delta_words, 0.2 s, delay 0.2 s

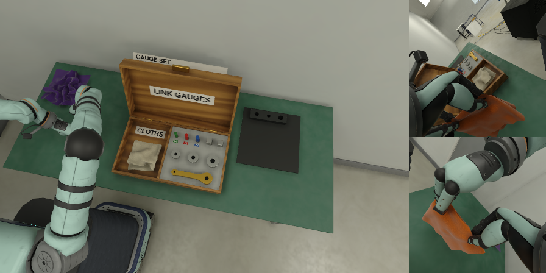R -503 908 436, 1 100 0, -98 1 19, 0, tips 13 29 105, 18 41 105, 4 41 105. L -520 908 349, 1 100 0, -98 1 19, 0, tips 12 -29 105, 18 -41 105, 3 -42 106. Base. Camera 1107, 0 93 36, 100 0 0

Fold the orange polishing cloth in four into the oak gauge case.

R right 11 down 2 away 2 tipleft 1t503526489i497484492m500493497 L right 10 down 2 away 2 tipleft 1 open 1t503473489i497516492m501509495 B531406501
